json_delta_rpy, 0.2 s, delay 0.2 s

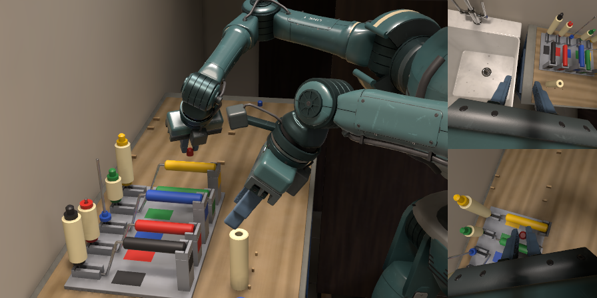R 446 -383 182, -1 -54 -84, -100 2 1, 15. L 506 84 323, 44 -31 -84, -58 -82 0, 44. Base. Camera 758 752 807, -29 -83 -48, -94 34 -2

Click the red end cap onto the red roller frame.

{"right": {"position": {"x": 43.0, "y": 20.6, "z": 2.0}, "rotation": {"roll": -0.1, "pitch": -0.4, "yaw": 6.0}, "grip": 0.00}}
